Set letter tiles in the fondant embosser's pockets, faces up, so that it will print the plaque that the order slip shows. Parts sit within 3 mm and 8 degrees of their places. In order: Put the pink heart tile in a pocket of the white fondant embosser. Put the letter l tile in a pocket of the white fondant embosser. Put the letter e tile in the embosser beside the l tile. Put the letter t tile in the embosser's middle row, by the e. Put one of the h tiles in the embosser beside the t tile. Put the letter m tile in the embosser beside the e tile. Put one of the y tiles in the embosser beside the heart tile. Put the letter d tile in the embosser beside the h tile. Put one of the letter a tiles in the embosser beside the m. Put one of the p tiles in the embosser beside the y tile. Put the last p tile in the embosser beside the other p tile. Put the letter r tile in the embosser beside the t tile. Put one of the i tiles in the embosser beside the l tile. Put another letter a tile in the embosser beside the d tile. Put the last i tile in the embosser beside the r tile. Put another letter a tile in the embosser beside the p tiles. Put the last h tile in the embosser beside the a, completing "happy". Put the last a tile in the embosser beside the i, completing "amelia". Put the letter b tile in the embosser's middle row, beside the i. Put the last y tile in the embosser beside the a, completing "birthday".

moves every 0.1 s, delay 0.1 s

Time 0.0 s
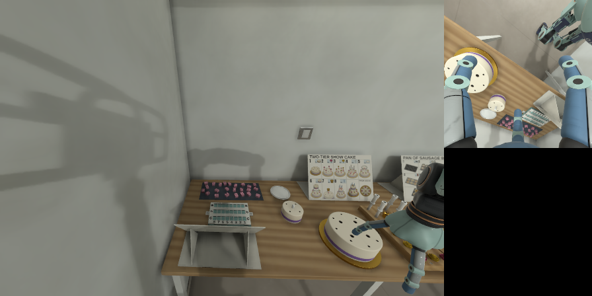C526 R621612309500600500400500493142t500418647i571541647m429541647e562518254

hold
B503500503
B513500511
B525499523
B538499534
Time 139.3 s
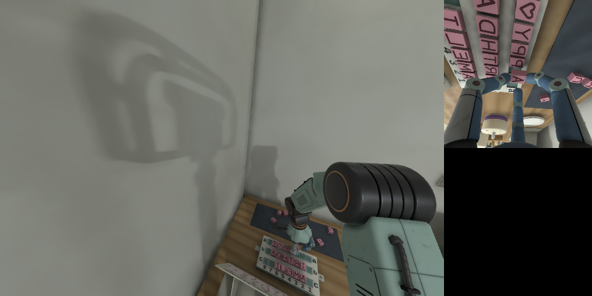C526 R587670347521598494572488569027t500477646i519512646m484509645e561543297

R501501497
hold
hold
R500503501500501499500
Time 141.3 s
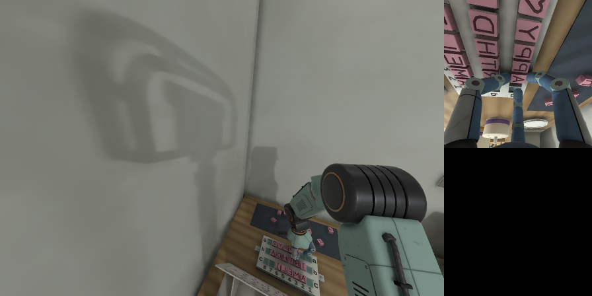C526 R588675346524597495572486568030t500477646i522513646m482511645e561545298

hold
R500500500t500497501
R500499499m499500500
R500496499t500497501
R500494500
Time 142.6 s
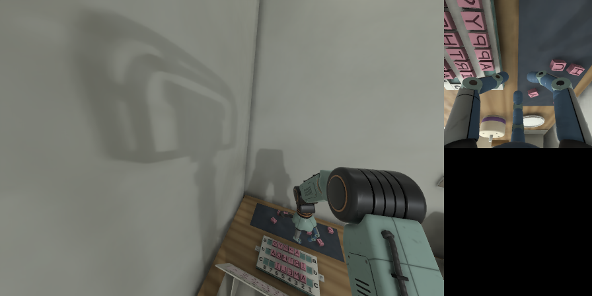C526 R598668362514599494583491556038t500473647i523513647m477513646e567549301

R533507550504514508500
R531512547504513507500
R523514536504509505500
R515512524504506503500
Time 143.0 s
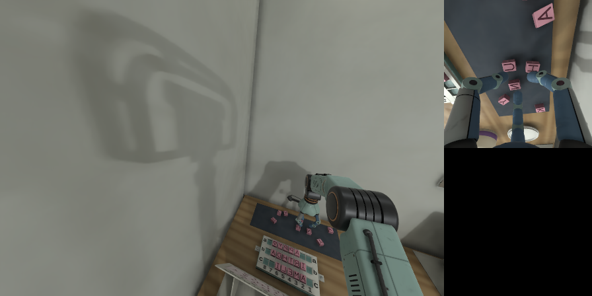C526 R611671382502600497592499538038t500473647i523513647m477513646e578569311

R507506511
R502502503501501500500
hold
hold
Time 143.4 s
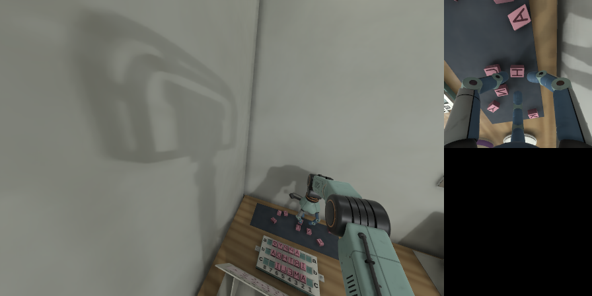C526 R614673387500600500594500535038t500473647i523513647m477513646e582579313

R499504500
R499508500
R499511499500501500500
R500510499
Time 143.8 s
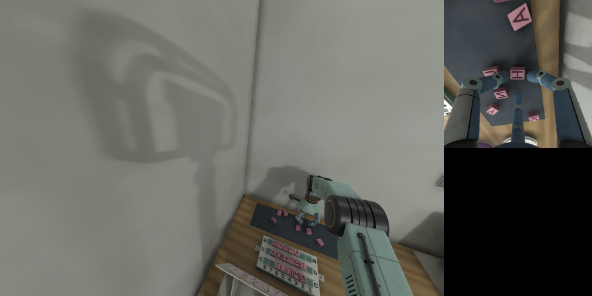C526 R613676387500600500594500535038t500473647i523513647m477513646e582579314

R500506500
hold
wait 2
Rt500505500i496497500m504498500
hold
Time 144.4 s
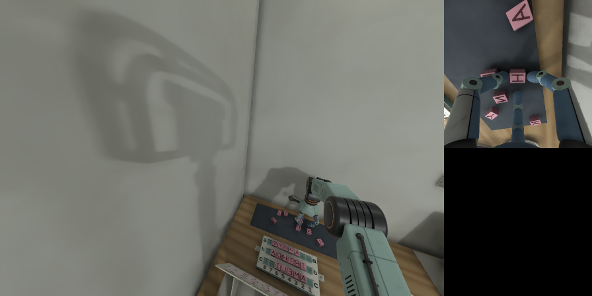C526 R613678387500600500594500534038t500473647i523513647m477513646e582581314

Rt500505500i496498500m504498500
Rt500503499i496498499m504498499
hold
Rt500503499i496497498m503498499
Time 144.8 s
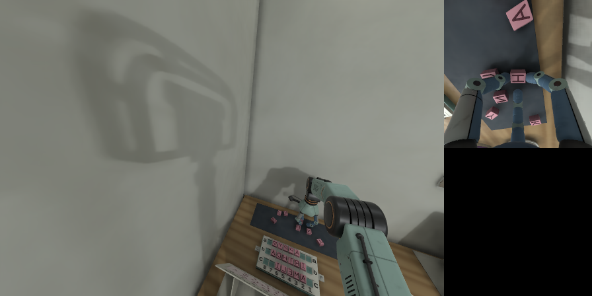C526 R613678387500600500594500534029t500477647i520512647m481511646e582581314

hold
hold
Ri498496499
hold
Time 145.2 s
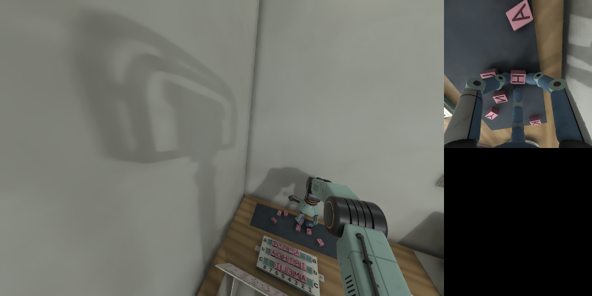C526 R613678387500600500594500534026t500478647i518512646m483509645e582581314

R500498500
R500495500
R500490500
R500486500
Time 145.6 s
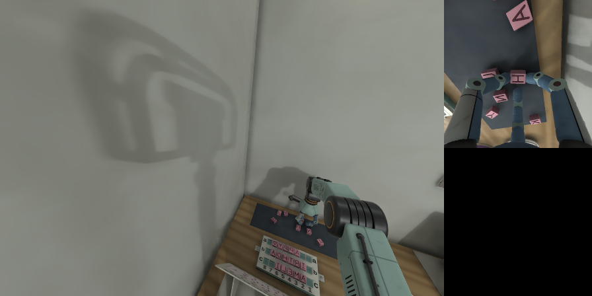C526 R613677387500600500594500534026t500478647i519511646m484509645e582580314

R498483495500499500500
R495482487500498500500
R489483474500496500500
R482488459500493500500
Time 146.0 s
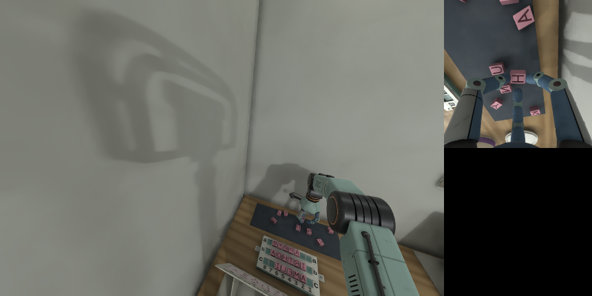C526 R612670384500600500594500535026t500478647i519511646m484509645e581573311

R477493449499492500500
R476497445499492500500
R476502445499491500500
R476507445499491501500
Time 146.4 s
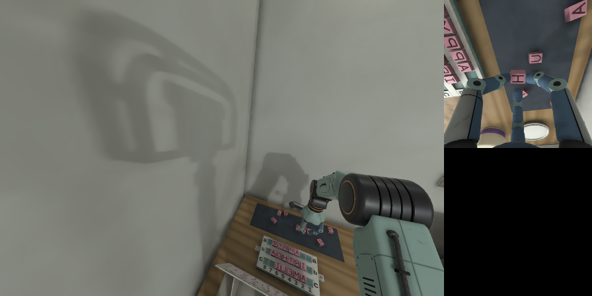C526 R603667364501600501589499545026t500478647i519511646m484509645e575552301

R479509453499493501500
R485509466499495500500
R492506482499497500500
R497503494
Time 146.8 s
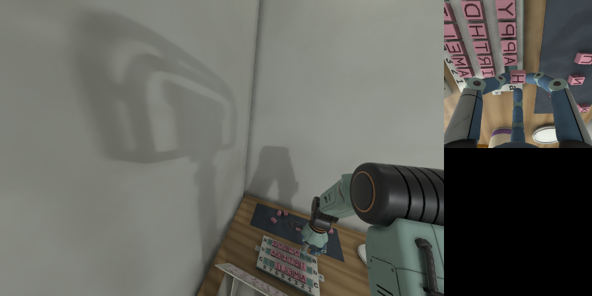C526 R594670345501600501584499554026t500478647i519511646m484509645e571542294

R499501499
hold
R500500500
R500502500
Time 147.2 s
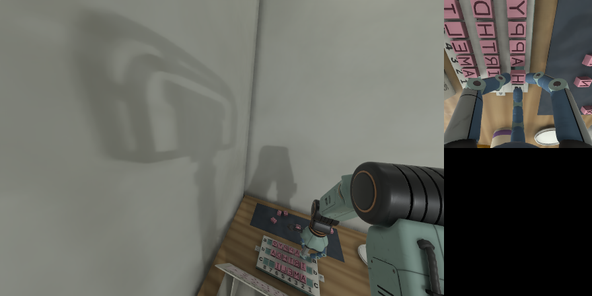C526 R593671343500600500583500555026t500478647i519511646m484509645e570541293

R500504500499499501500
R499506500
R500506500499500500500
R500505500
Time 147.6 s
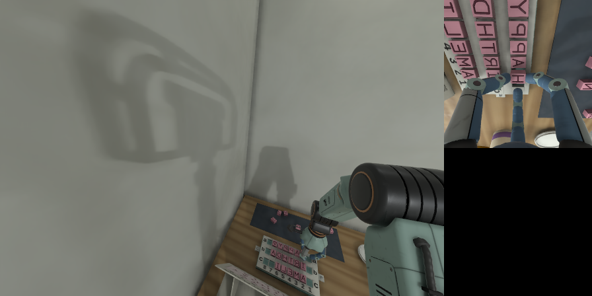C526 R593673343499600499583501556026t500478647i519511646m484509645e571543294

R500505500
R500505500
R500504500
R500503500
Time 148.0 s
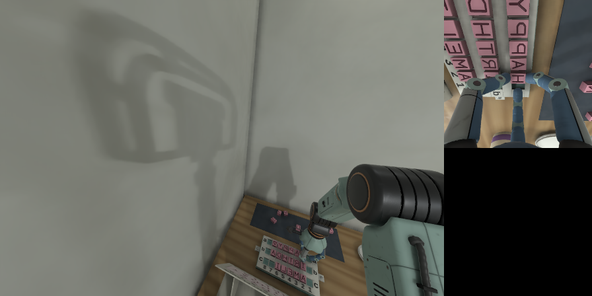C526 R593675343500600499583501556026t500478647i519511646m484509645e571544295

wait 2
Rt500502500i499498500
Rt500499500i500500501
Rt500498500i502501500m498501500
Rt500496500i504502500m496502500
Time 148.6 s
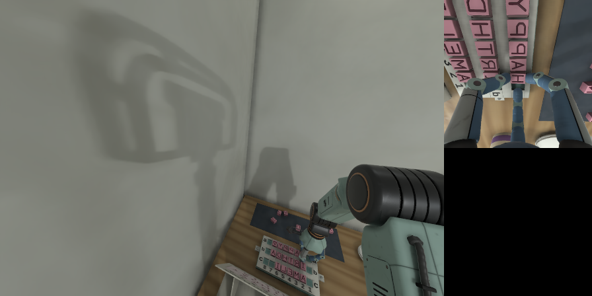C526 R593675343500600499583501556026t500477647i519511646m484509645e571544296

Rt500496500
Rm497502500
Ri503502500
Rt500498500
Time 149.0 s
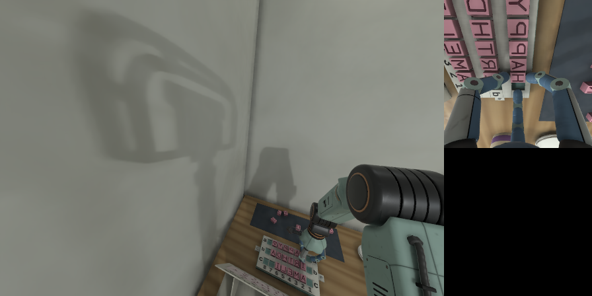C526 R593675343500600499583501556034t500473647i521513646m480511645e571544296

R500500500i503502501
Rt500498500
R499498500t500499500i502501501
R499495500t500501500
R500492500t500501500i499500500
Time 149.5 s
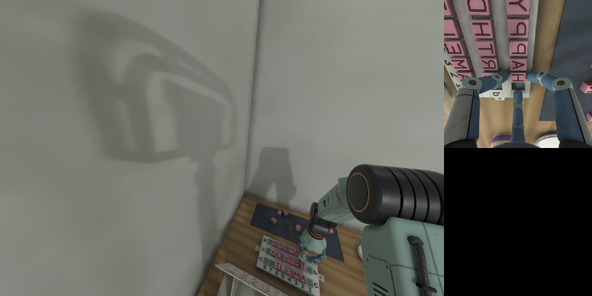C526 R593675343500600499583501556037t500472646i524514647m479512645e571544295

R501488500i499499500m499501500
R501487504500499499500m498501501
R501489512499498498500
R501493527498495495500m498501501
